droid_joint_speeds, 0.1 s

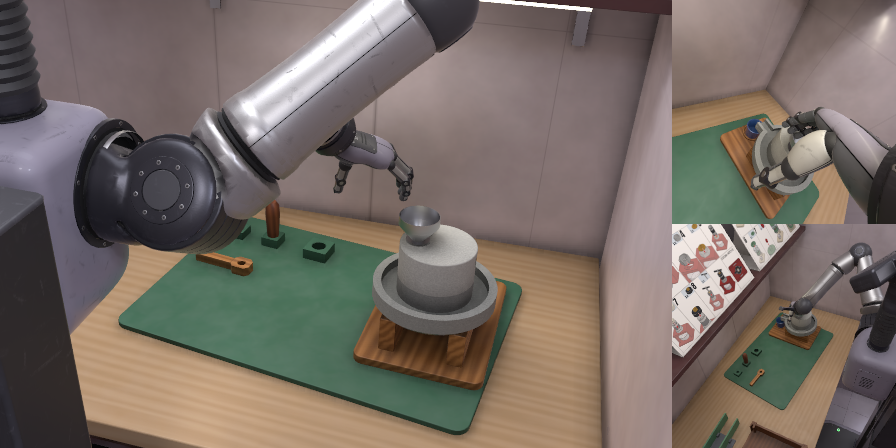R joints 146 43 21 130 65 71 -25, 464 -242 242, 32 7 -95, 33 -94 4, 76, tips 13 -5 105, 18 84 105, 3 84 106, -11 84 102. Torso joints 844. Base. Camera -488 -460 764, 82 23 -52, 28 -96 2

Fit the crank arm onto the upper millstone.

[-0.53, -0.40, 0.27, -0.14, -0.37, -0.30, 0.07, 0.05, 0.000, 0.000, 0.000, 0.000, 0.000, 0.000, 0.000, 0.000, 0.000, 0.000, 0.000, 0.000, 0.000, 0.000, 0.000, 0.00]
